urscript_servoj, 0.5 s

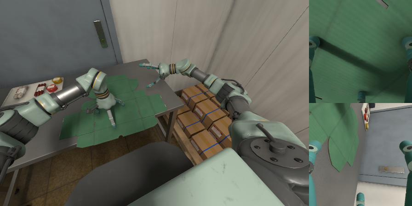R joints 57 49 -54 70 -60 54 129, 670 -244 128, 52 82 -26, 61 -14 78, 142, tips 0 -82 147, 71 41 147, -71 41 147. L joints 78 13 -84 80 -138 112 88, 539 26 13, 0 0 -100, 53 85 0, 142, tips 0 85 146, 74 -41 145, -74 -41 145. Torso joints 295. Base. Camera 96 -35 528, 60 -28 -75, -42 -91 0
servoj([0.9999, 0.8500, -0.9384, 1.2160, -1.0529, 0.9471, 2.2553]) # right
rq_move(0) # right
set_thumb([0.000, -0.082, 0.147]) # right
set_index([0.071, 0.041, 0.147]) # right
set_middle([-0.071, 0.041, 0.147]) # right
servoj([1.3682, 0.2280, -1.4589, 1.3994, -2.4168, 1.9496, 1.5289]) # left
rq_move(0) # left
set_thumb([0.000, 0.085, 0.146]) # left
set_index([0.074, -0.041, 0.145]) # left
set_middle([-0.074, -0.041, 0.145]) # left
set_torso([0.295])
set_base([0.000, 0.000, 0.0000])

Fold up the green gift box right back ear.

servoj([0.8344, 0.6842, -0.7650, 1.0015, -0.8702, 0.7651, 2.2409]) # right
servoj([1.3112, 0.2900, -1.4603, 1.7184, -2.4848, 2.0108, 1.7889]) # left
rq_move(9) # left
set_thumb([0.000, 0.077, 0.148]) # left
set_index([0.067, -0.042, 0.148]) # left
set_middle([-0.067, -0.042, 0.147]) # left
set_base([0.000, 0.000, 0.0002])
